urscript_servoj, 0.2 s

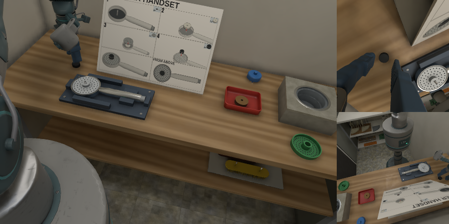R joints -6 56 84 -3 44 -116, 644 54 51, -7 -4 -100, -83 -55 8, 44. Torso joints 266. Base. Camera -133 -234 642, 67 -7 -74, -1 -100 9
servoj([-0.1011, 0.9841, 1.4642, -0.0476, 0.7605, -2.0207])
rq_move(129)
set_torso([0.266])
set_base([0.000, 0.000, 0.0000])

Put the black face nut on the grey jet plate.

servoj([-0.1019, 0.9867, 1.4593, -0.0450, 0.7519, -2.0304])
set_base([0.000, 0.000, 0.0001])
